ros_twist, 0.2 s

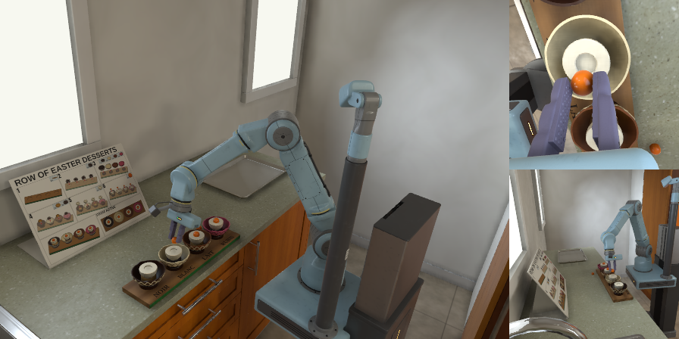R 414 360 126, -3 33 -94, 99 11 0, 21. Base. Camera -422 1034 884, 56 -71 -43, -76 -64 7

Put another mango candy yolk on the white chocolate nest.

twist: {linear: {x: 0.000, y: 0.003, z: -0.003}, angular: {x: 0.00, y: 0.00, z: 0.00}}
gripper: {position: 0.020}
cmd_vel: {linear: {x: 0.000, y: 0.000}, angular: {z: 0.00}}
